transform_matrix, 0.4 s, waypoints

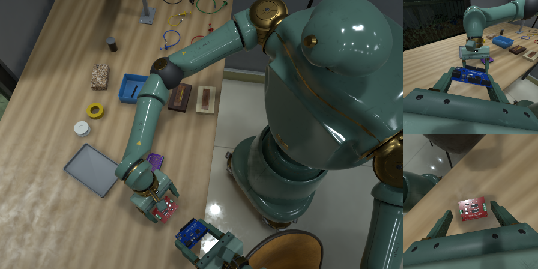R 588 -25 47, -11 36 -93, 95 32 1, 88. L 570 102 181, 28 -88 -38, -95 -18 -27, 69. Camera 606 191 984, -23 -34 -91, -84 54 1
right matrix: -0.304 0.946 -0.114 0.588 0.876 0.325 0.357 -0.025 0.375 0.009 -0.927 0.047; gripper: 0.088
left matrix: -0.169 -0.945 0.280 0.570 -0.432 -0.184 -0.883 0.102 0.886 -0.271 -0.377 0.181; gripper: 0.069

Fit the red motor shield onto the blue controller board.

right matrix: -0.303 0.946 -0.113 0.588 0.877 0.323 0.356 -0.025 0.374 0.009 -0.928 0.047
left matrix: -0.172 -0.941 0.291 0.588 -0.417 -0.198 -0.887 0.102 0.892 -0.274 -0.359 0.188; gripper: 0.059
